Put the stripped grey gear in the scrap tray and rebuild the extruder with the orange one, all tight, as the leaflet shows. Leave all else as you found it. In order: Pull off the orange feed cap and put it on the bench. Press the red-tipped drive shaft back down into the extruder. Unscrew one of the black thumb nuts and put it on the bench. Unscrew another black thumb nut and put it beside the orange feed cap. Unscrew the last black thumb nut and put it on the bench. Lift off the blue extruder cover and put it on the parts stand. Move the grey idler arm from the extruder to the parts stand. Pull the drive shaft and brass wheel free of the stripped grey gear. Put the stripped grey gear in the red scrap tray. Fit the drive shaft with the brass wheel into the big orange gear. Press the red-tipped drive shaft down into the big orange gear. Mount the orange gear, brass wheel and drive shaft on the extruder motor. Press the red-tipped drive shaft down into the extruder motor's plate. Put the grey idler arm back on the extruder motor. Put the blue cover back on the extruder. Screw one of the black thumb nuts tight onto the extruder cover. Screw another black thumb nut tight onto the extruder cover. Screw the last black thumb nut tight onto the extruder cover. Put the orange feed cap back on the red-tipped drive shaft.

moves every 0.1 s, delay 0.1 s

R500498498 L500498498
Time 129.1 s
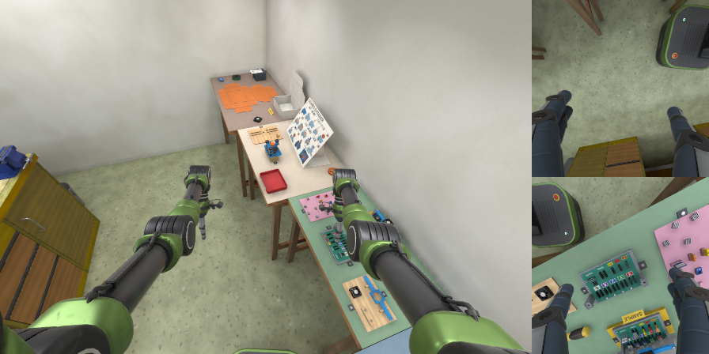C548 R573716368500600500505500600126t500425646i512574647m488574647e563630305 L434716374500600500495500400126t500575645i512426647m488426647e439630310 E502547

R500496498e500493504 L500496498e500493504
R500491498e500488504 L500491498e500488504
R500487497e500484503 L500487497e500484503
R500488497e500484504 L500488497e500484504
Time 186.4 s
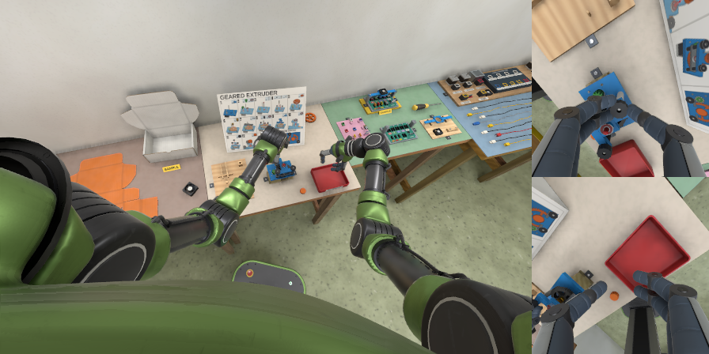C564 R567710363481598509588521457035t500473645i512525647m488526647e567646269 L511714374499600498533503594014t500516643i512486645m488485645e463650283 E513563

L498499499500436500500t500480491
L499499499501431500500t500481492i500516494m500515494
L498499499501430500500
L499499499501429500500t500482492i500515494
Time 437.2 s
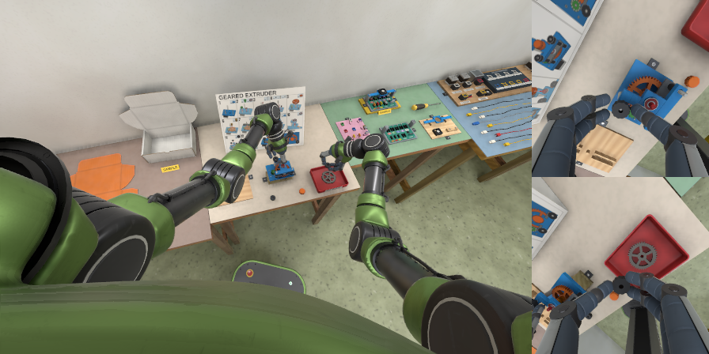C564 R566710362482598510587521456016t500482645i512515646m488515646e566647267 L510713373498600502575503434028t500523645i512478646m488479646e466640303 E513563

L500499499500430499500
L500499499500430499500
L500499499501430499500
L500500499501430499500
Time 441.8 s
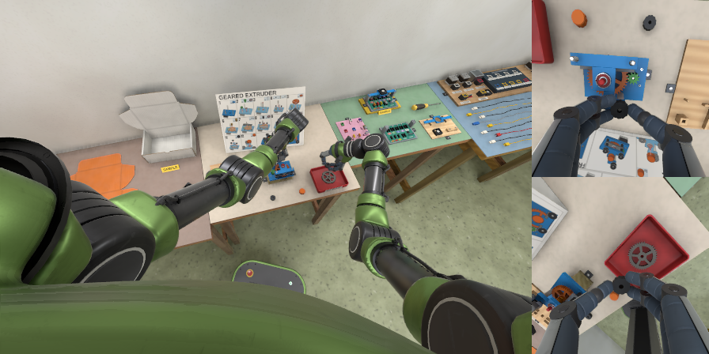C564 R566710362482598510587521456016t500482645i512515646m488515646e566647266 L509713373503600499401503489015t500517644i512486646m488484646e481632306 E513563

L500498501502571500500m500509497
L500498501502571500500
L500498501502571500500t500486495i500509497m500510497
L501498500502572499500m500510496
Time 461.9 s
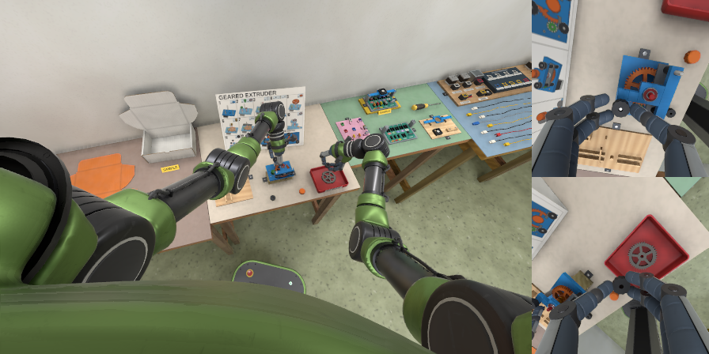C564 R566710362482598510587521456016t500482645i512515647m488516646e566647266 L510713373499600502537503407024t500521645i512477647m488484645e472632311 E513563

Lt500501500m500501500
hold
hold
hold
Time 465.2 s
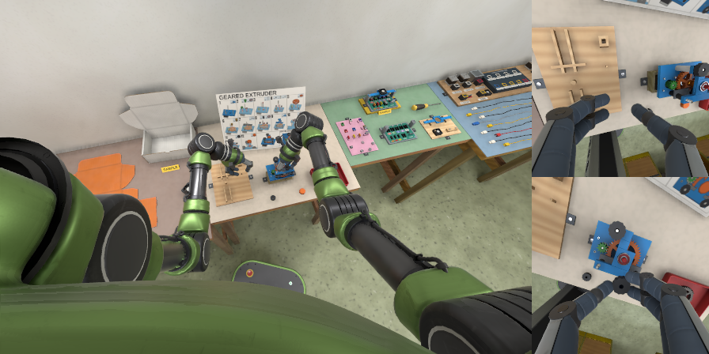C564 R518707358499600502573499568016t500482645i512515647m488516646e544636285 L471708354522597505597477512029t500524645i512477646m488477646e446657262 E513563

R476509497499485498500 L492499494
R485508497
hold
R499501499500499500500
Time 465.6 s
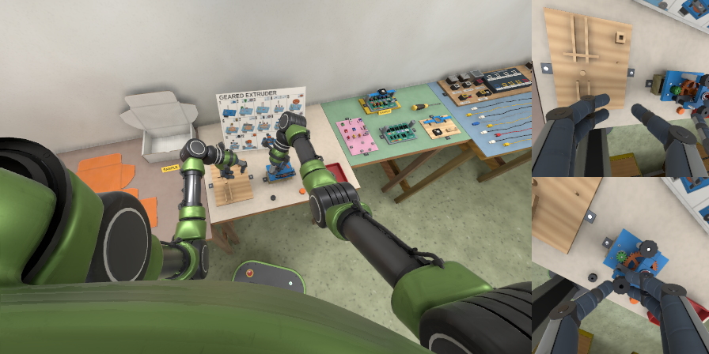C564 R511710357502600500561499579016t500482645i512515647m488516646e540632289 L468708353524597506595476522029t500524645i512477646m488477646e446657259 E513563

hold
hold
hold
L500500499
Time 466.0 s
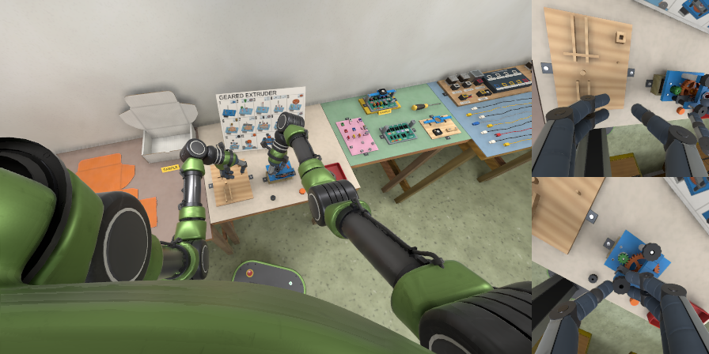C564 R511710358502600500561499579016t500482645i512515647m488516646e539631290 L468708353524597506595476522029t500524645i512477646m488477646e446657259 E513563

hold
hold
Ri500493497
R501499498
hold
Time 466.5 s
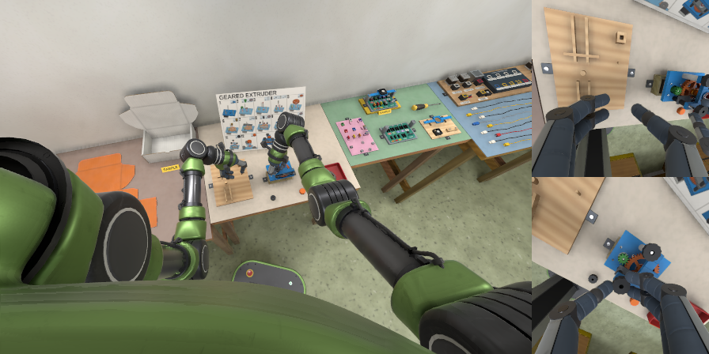C564 R511710358502600500561499579016t500482645i512515646m488516646e539631290 L468708353524597506595476522029t500524645i512477646m488477646e446657259 E513563

hold
hold
R501499498 L502499499
hold
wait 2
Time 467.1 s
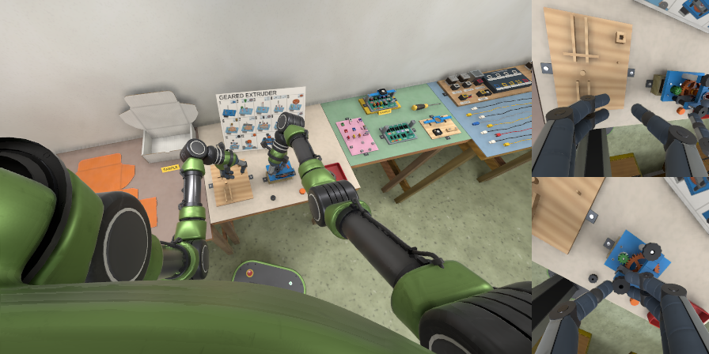C564 R511710357502600500561499579016t500482645i512515646m488515646e540632289 L468708353524597505595476522029t500524645i512477646m488477646e446657259 E513563

hold
R501500497
R501501496
R501502496
R501502497
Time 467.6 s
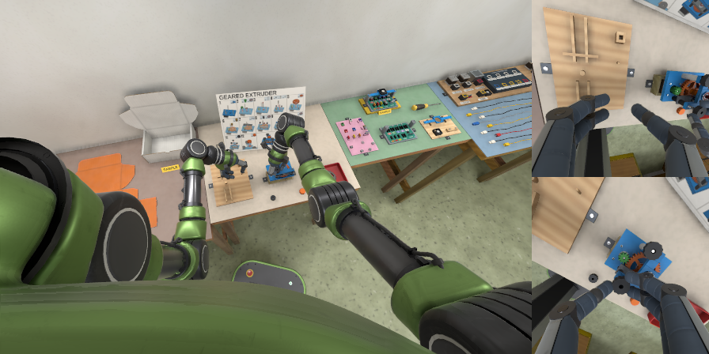C564 R511711357502600500561499579016t500482645i512515646m488515646e540632289 L468708353524597506595476522029t500524645i512477646m488477646e446657259 E513563

R501502499
R501502499
hold
hold
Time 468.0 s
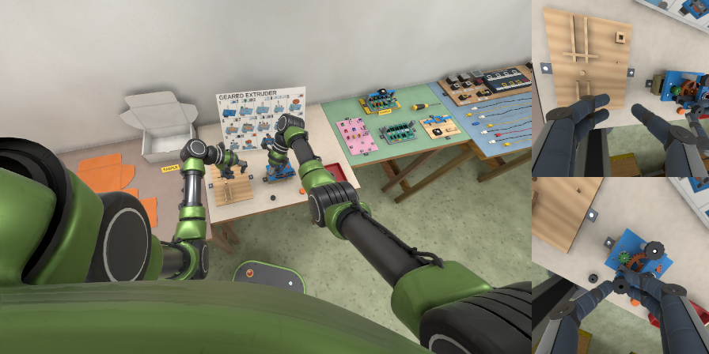C564 R511712357502600500561499579016t500482645i512515646m488515646e540632289 L468708353524597506595476522029t500524645i512477646m488477646e446657259 E513563

hold
hold
hold
R500502498
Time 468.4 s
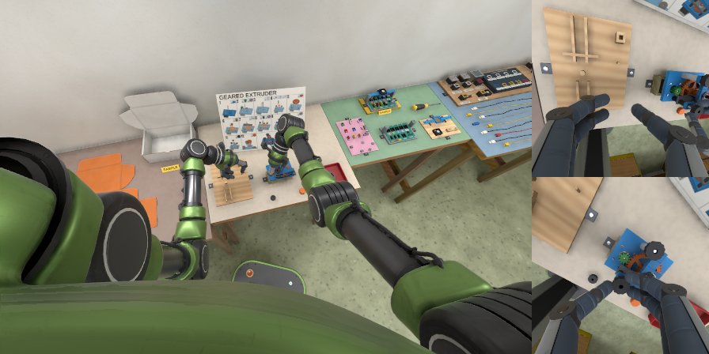C564 R511712357502600500561499579016t500482645i512515646m488515646e540632289 L468708353524597506595476522029t500524645i512477646m488477646e446657259 E513563

R500504499500503500500
R500504499501522500500t500506498i500495498
R500503499502544500500
R501501499502561500500
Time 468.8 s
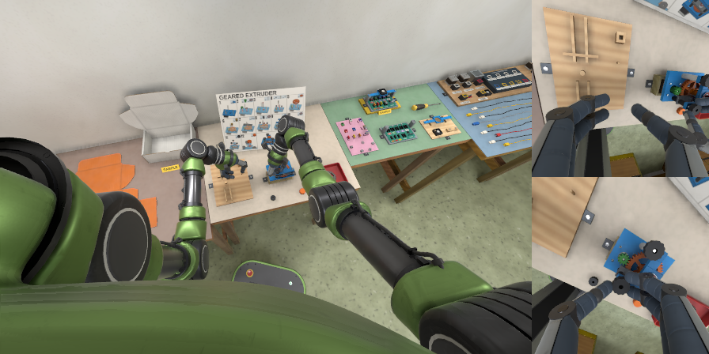C564 R511713357503600501575498566016t500482645i512514646m488515646e541635286 L468708353524597505595476522029t500524645i512477646m488477646e446657259 E513563

R501501498502569500500
R501501499501571500500t500508498i500494498m500492497
R501501499501572501500
R501501499501572501500t500509497
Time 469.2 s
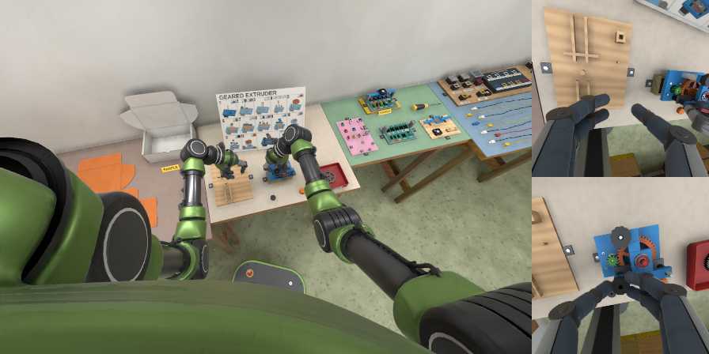C564 R511713358504600500600496504016t500482645i512514646m488515646e544643276 L468708353524597506595476522029t500524645i512477646m488477646e446657260 E513563

R501502499501572501500
R501502499501571501500t500508498
R501502499501567501500t500507498i500496499m500494498
R501501499502550501500t500502499i500498499m500498499
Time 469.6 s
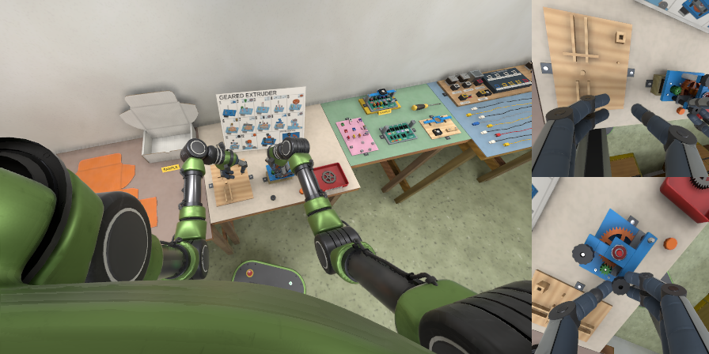C564 R511713358502600497565496424016t500482645i512514646m488515646e544650263 L468708353524597506595476522029t500524645i512477646m488477646e446657260 E513563

R501501499502530500500t500499500i500501500m500501500
Rt500498500i500502500m500502500
Rt500497500i500503500m500503500
Rt500497500i500504500m500503500
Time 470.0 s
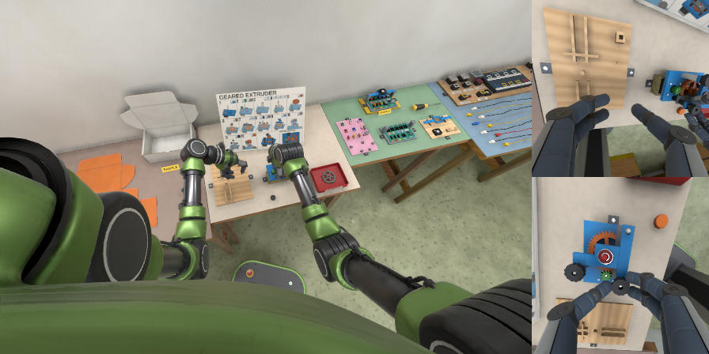C564 R511713358501600498543498410020t500479645i512516646m488517646e544650260 L468708353523597506595476522029t500524645i512477646m488477646e446657260 E513563

L500499499
Rt500499500i500503500m500503500
Ri500503500m500503500
R500499498500490500500i500503501
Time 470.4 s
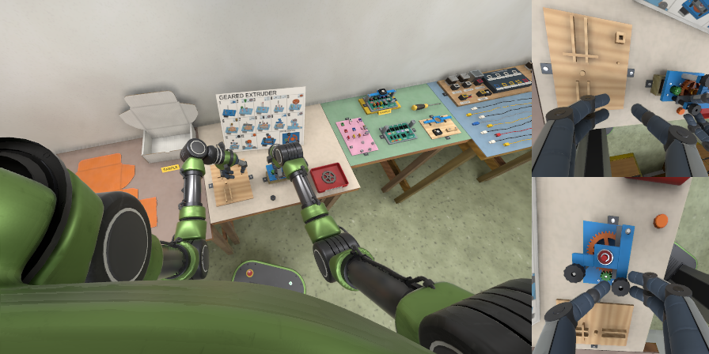C564 R511714357501600498543498410025t500477645i512520646m488520646e544650260 L468708353523597506595476522029t500524645i512477646m488477646e446657260 E513563

R500500498499470500500
R500500498499451500500
R500499499500438500500
R500498499501432501500
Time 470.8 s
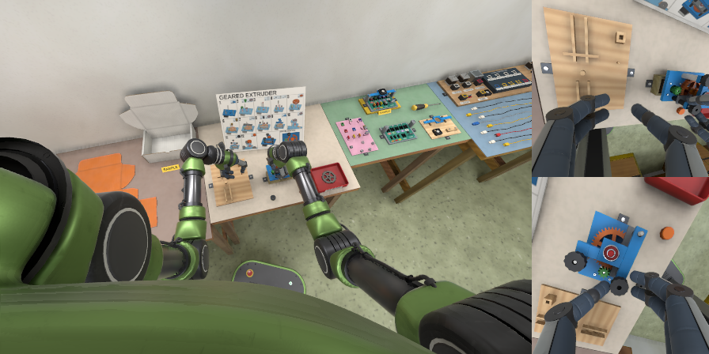C564 R511714357503600497577496436027t500477645i512522647m488521646e545649264 L468708353523597506595476522029t500524645i512477646m488477646e446657260 E513563

R500498499501430501500
R500498499500429501500
R500498499500429501500
R500498499499429501500
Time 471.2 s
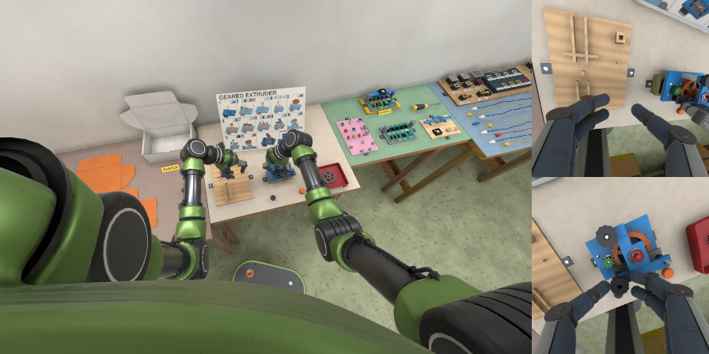C564 R511714357504600501599496511027t500477645i512522647m488522646e544644275 L468708353523597506595476522029t500524645i512477646m488477646e446657260 E513563

R500498499499429501500
R500498498499430500500
R500498498499430500500
R501498497499430500500
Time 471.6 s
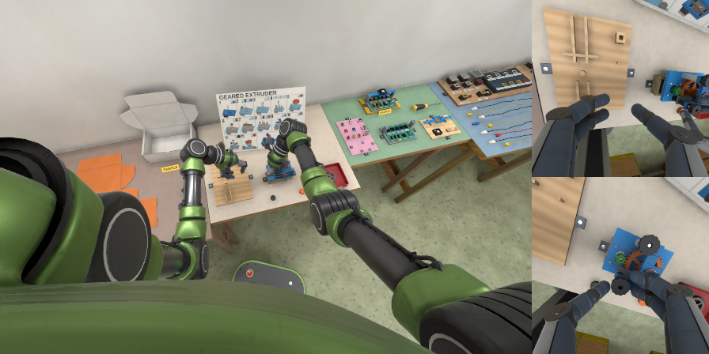C564 R511714357503600503568496573027t500477645i512522647m488522646e541636285 L468708353523597506595476522029t500524645i512477646m488477646e446657259 E513563

R501498497499430500500
R501498497499430500500
R501498498499430500500
R501498498499429500500
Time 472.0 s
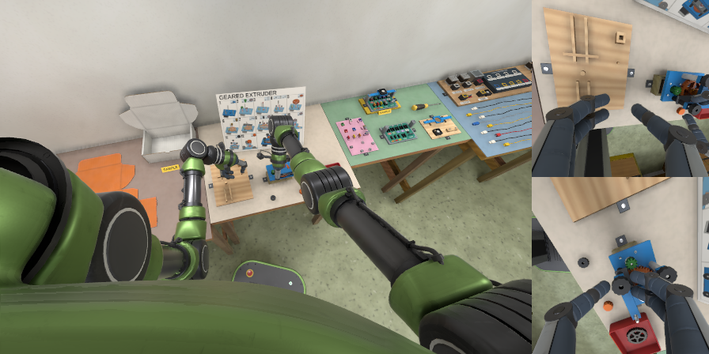C564 R511714357500600503486497599027t500477645i512522647m488522646e532622296 L468708353523597506595476522029t500524645i512477646m488477646e446657259 E513563

R501498498500429500500
R502498498500429499500
R502498497500430499500
R502498498500430499500
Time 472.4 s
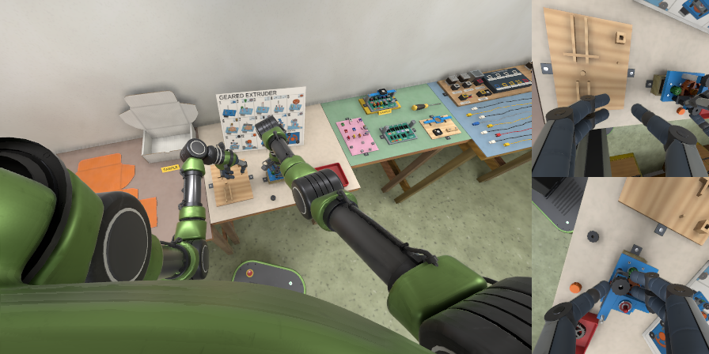C564 R511714357497600502419497558027t500477645i512522647m488522646e529628290 L468708353524597505595476522029t500524645i512477646m488477646e446657259 E513563

R502498498500430499500
R501499499500430499500
R502499499500430499500
R501499499501429499500
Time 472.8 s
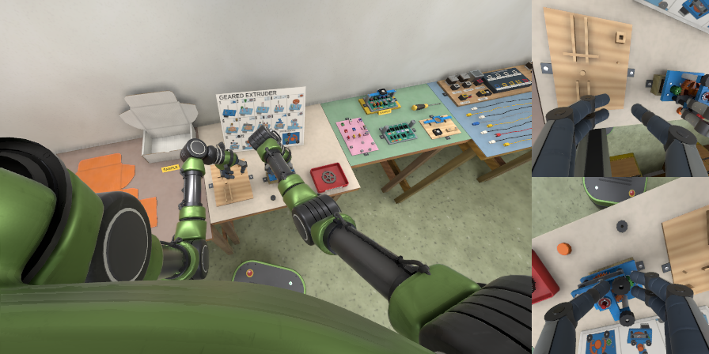C564 R511713357497600499402497482027t500477645i512522647m488522646e531639278 L468708353524597506595476522029t500524645i512477646m488477646e446657260 E513563

R501499499501429499500
R501499498501429499500
R501499499501430500500
R501499499501430500500
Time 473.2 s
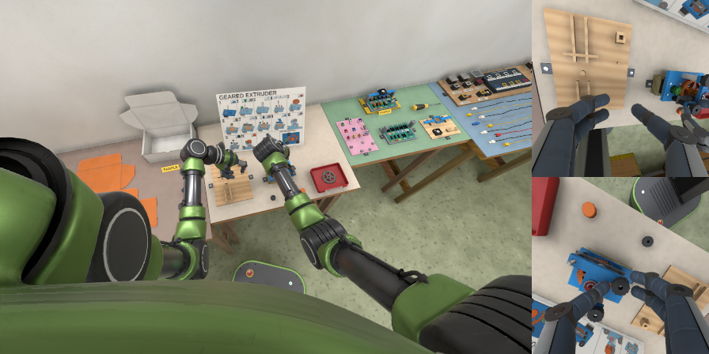C564 R511713357498600497437497422027t500477645i512522647m488522646e535646268 L468708353524597506595476522029t500524645i512477646m488477646e446657260 E513563

R500499499501431500500
R501498500501438500500t500504500i500495500m500496500
R501498501502457500500
R501498501501477500500t500504500i500495500
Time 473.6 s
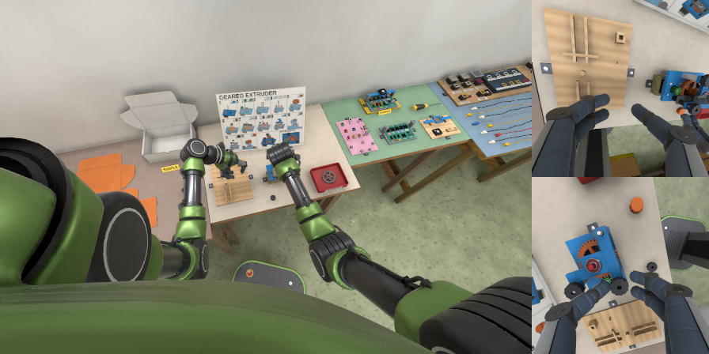C564 R511713357501600497512497401023t500479645i512519647m488519646e542650260 L468708353524597506595476522029t500524645i512477646m488477646e446657260 E513563

Rt500501500i500499500m500501500
Rt500508497i500495498m500495498
Rt500515493i500489495m500489496
Rt500518491i500486494m500486495
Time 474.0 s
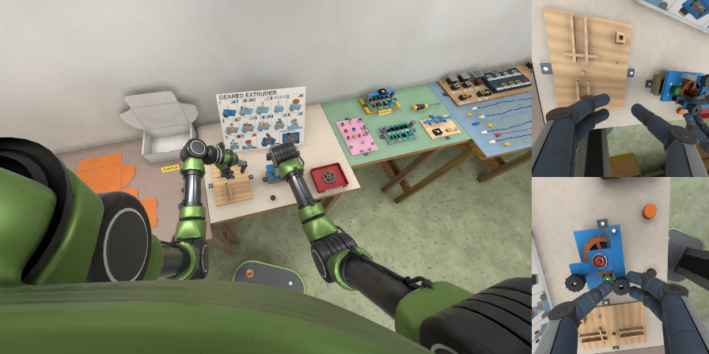C564 R511713358501600497520497402018t500482645i512516646m488517646e542650260 L468708353523597506595476522029t500524645i512477646m488477646e446657260 E513563

R501499498t500516493i500488495m500489496
Rt500518492i500486495m500486495
R501499498501515501500t500519491i500485494m500485494
R501499498500536500500m500484494
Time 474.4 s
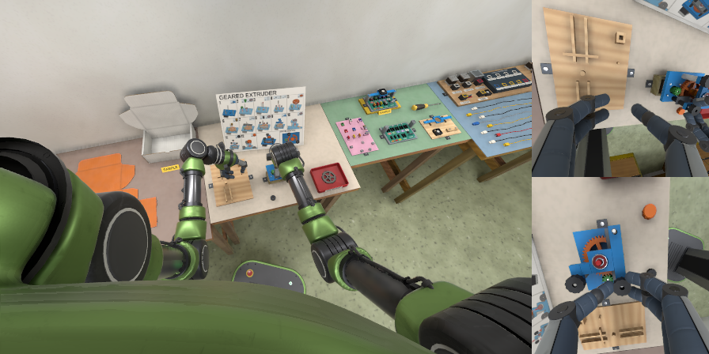C564 R511713357501600497519497402014t500484643i512515645m488516645e542650260 L468708353523597506595476522029t500524645i512477646m488477646e446657260 E513563

R501499498500555500500t500521491i500484494m500483494
R501498499500565500500t500521490i500483493m500482493
R501498499501569500500
R501499499501570499500i500484493m500483493
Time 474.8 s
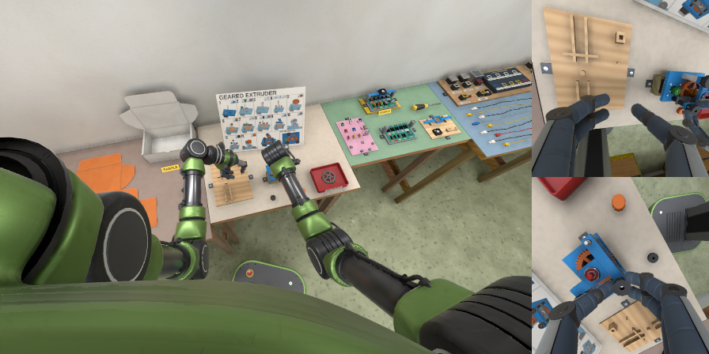C564 R511713357498600496462496408014t500484643i512514645m488516645e539649263 L468708353523597506595476522029t500524645i512477646m488477646e446657260 E513563

R501499499501571499500t500520491i500485494
R501499498501571499500
R501499498500571499500t500519492m500484494
R501499498500571499500i500486494
